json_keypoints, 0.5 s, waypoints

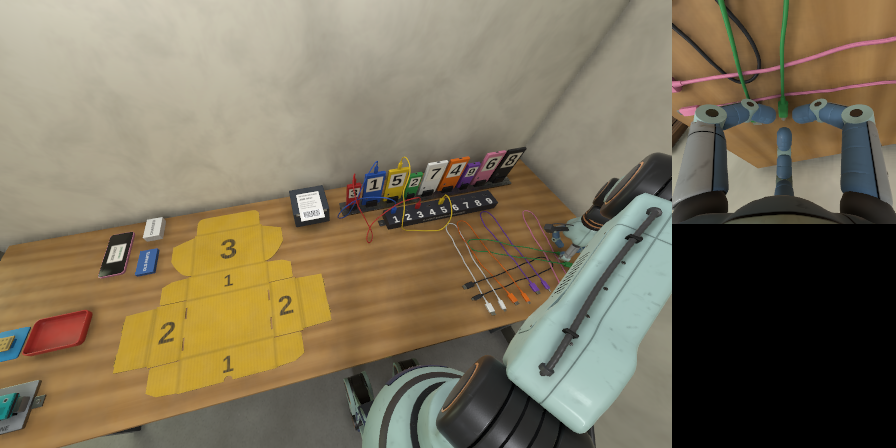R 255 -603 800, -7 -15 -99, 58 -81 8, 21, tips 0 -19 132, 16 10 132, -16 10 132. Base. Camera 43 192 1509, 56 -14 -82, -24 -97 0
{"arm": {"points": [263.6, -584.9, 918.8, 243.1, -586.4, 798.7, 267.1, -620.0, 802.2], "thumb": [0.0, -18.7, 132.2], "index": [16.4, 9.5, 132.4], "middle": [-15.8, 9.6, 132.3]}, "base": [0.0, 0.0, 0.000]}

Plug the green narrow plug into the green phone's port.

{"arm": {"points": [262.5, -584.4, 897.2, 244.9, -590.1, 777.5, 263.8, -615.7, 780.2], "thumb": [0.0, -13.7, 132.2], "index": [12.4, 7.5, 132.4], "middle": [-11.8, 6.6, 132.3]}, "base": [0.1, 0.0, 0.000]}
